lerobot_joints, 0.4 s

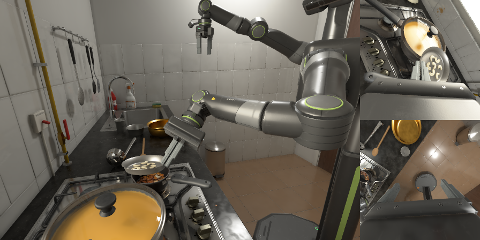R joints 123 -7 2 28 -115 33, 593 88 489, 0 0 -100, 0 -100 0, 110. L joints -2 73 105 23 -93 -58, 412 683 175, 14 75 -64, 90 17 40, 3. Torso joints 772. Camera 138 1016 425, 54 -79 -30, -83 -55 -3
{"right_j1.pos": 123.0, "right_j2.pos": -7.3, "right_j3.pos": 2.1, "right_j4.pos": 28.1, "right_j5.pos": -115.3, "right_j6.pos": 32.9, "right_grip.pos": 100, "left_j1.pos": -2.5, "left_j2.pos": 73.4, "left_j3.pos": 104.6, "left_j4.pos": 22.9, "left_j5.pos": -93.1, "left_j6.pos": -58.0, "left_grip.pos": 2, "t1.pos": 771.9}

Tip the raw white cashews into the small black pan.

{"right_j1.pos": 123.2, "right_j2.pos": -7.3, "right_j3.pos": 1.8, "right_j4.pos": 28.1, "right_j5.pos": -115.2, "right_j6.pos": 32.8, "right_grip.pos": 100, "left_j1.pos": 4.9, "left_j2.pos": 57.4, "left_j3.pos": 103.8, "left_j4.pos": -3.5, "left_j5.pos": -103.5, "left_j6.pos": -75.4, "left_grip.pos": 0, "t1.pos": 771.9}
